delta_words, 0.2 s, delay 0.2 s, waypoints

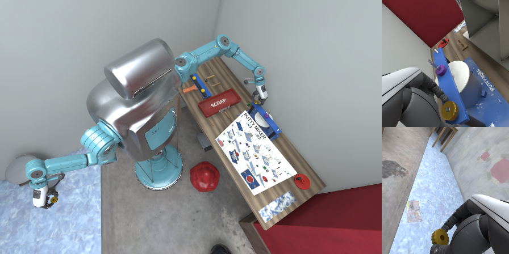R -609 1001 83, 0 100 1, -22 1 -98, 13, tips 15 27 124, 15 65 125, 7 45 63. L 521 952 706, 0 100 0, -63 0 78, 29, tips 15 -16 124, 15 -77 125, 7 -44 74. Base. Camera 1107, 7 88 46, 100 -8 0

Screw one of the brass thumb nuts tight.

R right 1 tipaway 0 close 13t502515496i502486496m500500500 L left 1 up 1 near 2 tipnear 1 ccw 16t501500500i500500500m500500500 B500500500
